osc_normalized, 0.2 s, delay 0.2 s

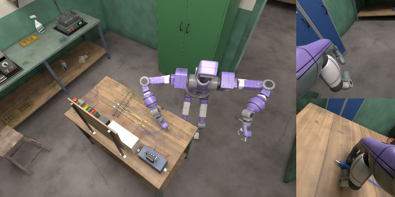R 359 -279 815, -8 8 -99, 69 73 0, 10, tips 18 29 106, 18 64 108, 7 44 74, -10 40 66. L 422 351 943, 10 -22 -97, -91 -42 0, 11, tips 17 -28 106, 18 -66 108, 7 -43 74, -10 -40 66. Base. Camera 1159 -169 2427, -56 -17 -81, -19 98 -8

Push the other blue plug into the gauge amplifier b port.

[0.001, 0.000, 0.004, 0.000, 0.000, 0.000, 0.96, 0.000, 0.000, 0.000, -0.001, -0.013, -0.001, 0.000, 0.000, 0.000, 0.000, 0.000, 0.000, 0.000, 0.000, 0.000, 0.000, 0.000, 0.000, 0.76, 0.000, 0.000, 0.000, 0.000, 0.000, 0.000, 0.000, 0.000, 0.000, 0.000, 0.000, 0.000, 0.000, 0.000, 0.000]
